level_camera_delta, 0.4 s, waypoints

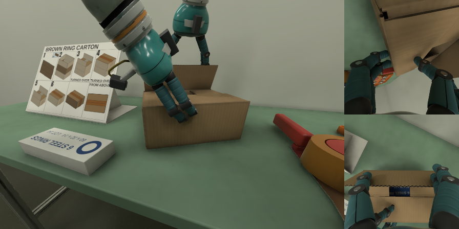R 36 -3 398, -9 89 45, 97 -2 23, 126, tips 0 -76 145, 12 73 147, -12 73 147. L 26 72 250, 51 75 43, -15 -41 90, 51, tips 0 35 145, 12 -34 147, -12 -30 147. Base. Head -8 22. Camera 175, 0 37 93, 100 0 0

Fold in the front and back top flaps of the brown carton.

R505534468474506493500t500500500i500500500m500502499 L499505501498499500497t500498500i500503500m500500500 B500500500
